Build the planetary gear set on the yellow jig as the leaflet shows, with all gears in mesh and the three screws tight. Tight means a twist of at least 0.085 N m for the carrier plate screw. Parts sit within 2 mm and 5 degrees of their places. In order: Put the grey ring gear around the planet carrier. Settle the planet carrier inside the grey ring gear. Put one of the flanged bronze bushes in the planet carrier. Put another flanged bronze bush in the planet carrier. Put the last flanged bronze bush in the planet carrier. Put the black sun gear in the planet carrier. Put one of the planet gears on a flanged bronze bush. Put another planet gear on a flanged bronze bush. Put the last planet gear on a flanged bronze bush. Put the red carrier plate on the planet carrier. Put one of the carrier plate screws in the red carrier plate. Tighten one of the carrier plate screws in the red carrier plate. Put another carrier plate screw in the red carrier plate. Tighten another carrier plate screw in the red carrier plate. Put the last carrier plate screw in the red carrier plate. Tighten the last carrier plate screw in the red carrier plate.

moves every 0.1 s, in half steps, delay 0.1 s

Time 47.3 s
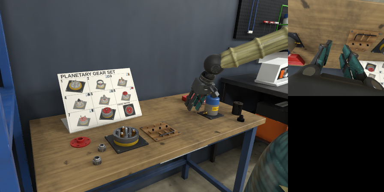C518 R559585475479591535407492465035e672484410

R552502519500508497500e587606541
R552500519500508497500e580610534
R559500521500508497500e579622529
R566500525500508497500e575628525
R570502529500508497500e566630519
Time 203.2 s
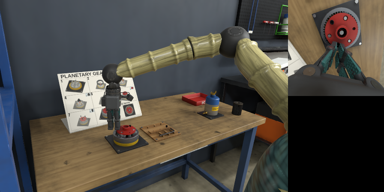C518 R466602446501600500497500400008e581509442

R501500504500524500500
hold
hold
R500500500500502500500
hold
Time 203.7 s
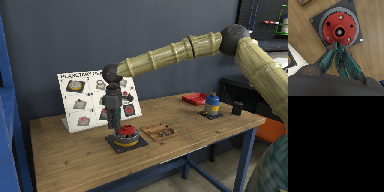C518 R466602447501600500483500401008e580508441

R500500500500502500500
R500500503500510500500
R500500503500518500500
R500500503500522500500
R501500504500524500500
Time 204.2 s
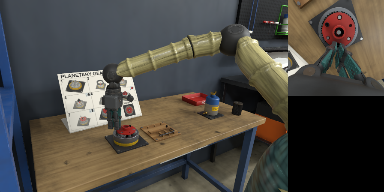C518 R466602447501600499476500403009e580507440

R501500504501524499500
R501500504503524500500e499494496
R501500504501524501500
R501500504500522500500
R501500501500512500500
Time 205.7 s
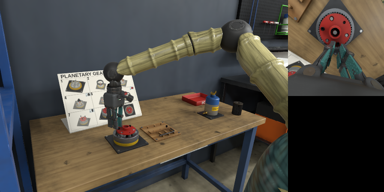C518 R467598449500600500450500413017e582502437

R556470529506486506500e575488514
R581478543508478511500e609494523
R598488552510474513500e624498524
R604492552510470507500e621506521
R604498552507466499500e610518521
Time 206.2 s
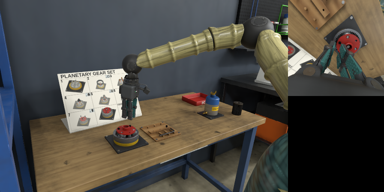C518 R487591459491599506466503406017e610501442

R603506554503466494500e599526521
R601516552499470490500e585532521
R594526548495472486500e565536521
R576532538492478486500e544534519
R553538526492484489500
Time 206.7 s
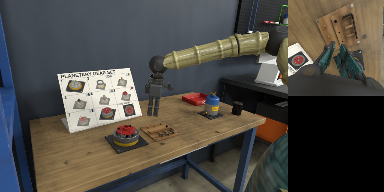C518 R512594472495600505493504400017e630508447

R531538515496490493500
R513530507499496496500
R504520501499498499500
R500512500
R500506500
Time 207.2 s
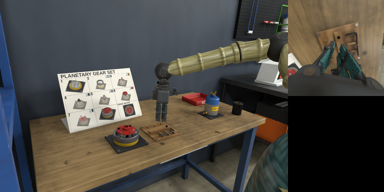C518 R520603476500600500502500400017e633513450

R499502499
hold
hold
hold
R508508500501498499500
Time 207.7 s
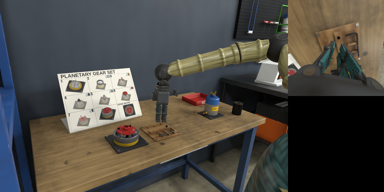C518 R520604476500600500502500400017e633513450

R516520499
R514528500
R508530500e508518509
R504526499
R503518500
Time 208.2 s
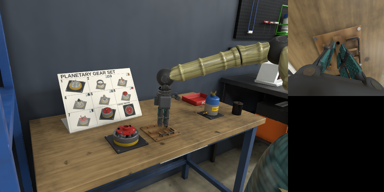C518 R523611477500600501503501400017e635516451

hold
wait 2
R499500499
R497500497500500500483
hold
hold
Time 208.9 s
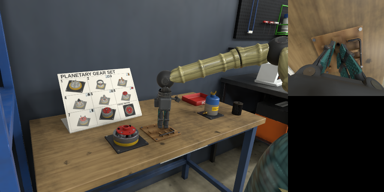C518 R523612476500600501503501400012e635516451

hold
R500498500
R500482500
R499464499500496500500
R492446491501476501500
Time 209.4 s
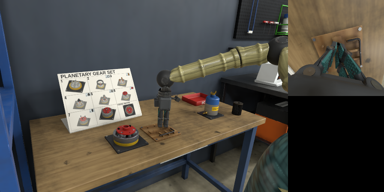C518 R523611476500600500503500400008e635516451

R482438481503452503500e507492493
R469444463506432503500e499498499
R457458450506418503500e489500503
R450472446507410502500e477502505
R450484446506406500500e472508508
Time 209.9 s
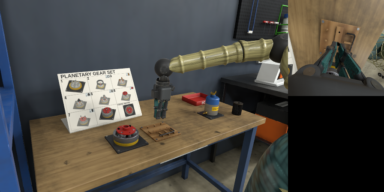C518 R517596469497600504551505414008e635513450

R453492446504406499500e469512511
R453496446503406497500e463512511
R453498446501406496500e459514512
R451502444501406496500e453518512
R450504443500410494500e446516511
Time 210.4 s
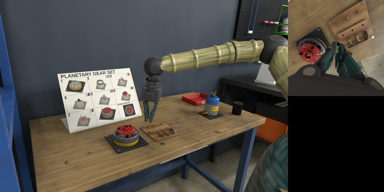C518 R504594454496600504599505487008e625516452

R453504443497414491500e439516509
R454506447496428493500e439514506
R461508454497444494500e448512504
R472508466497462497500
R480508477499476499500
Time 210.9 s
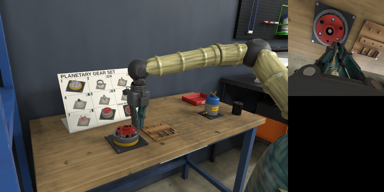C518 R491595440500600501582499557008e609520454

R489508489500488500500
R494508494500494500500
hold
hold
hold
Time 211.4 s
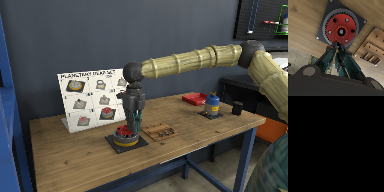C518 R488597436501600500575499567008e605521455

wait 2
R499502499
R496504496500500503500
R492506494
R493506496
R497508497
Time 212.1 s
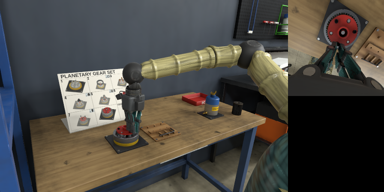C518 R487598436500600500575500567008e605521455

R499510499
R500510500
R500510500
R500510500
R500500500
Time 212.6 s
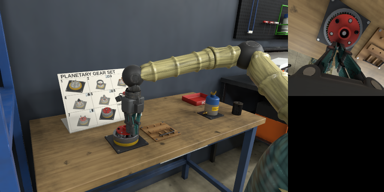C518 R487601435499600500575500567008e604522455

hold
hold
hold
hold
hold
